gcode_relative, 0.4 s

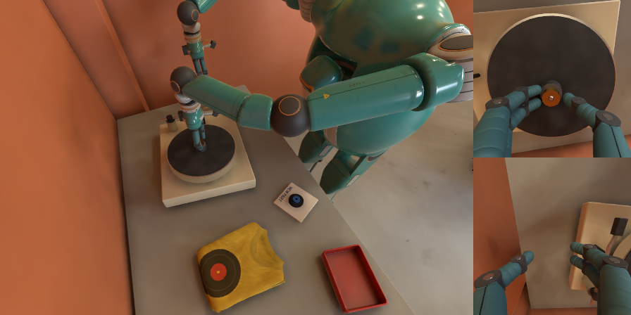R 421 -401 922, -1 -1 -100, 0 100 -1, 56, tips 0 -37 146, 12 36 147, -12 36 147. L 521 -90 873, 0 0 -100, 27 96 0, 33, tips 0 26 146, 12 -25 147, -12 -25 147. Base. Camera 573 471 1447, -19 -60 -78, -93 37 -5

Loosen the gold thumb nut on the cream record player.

T1 G91 G1 X0.0 Y0.0 Z0.0 A0.0 B0.0 C0.0 S56.3
T2 G91 G1 X0.8 Y-1.5 Z0.2 A0.0 B-0.3 C-49.5 S33.7
T2 M100 (thumb) 0.0 1.0 0.1
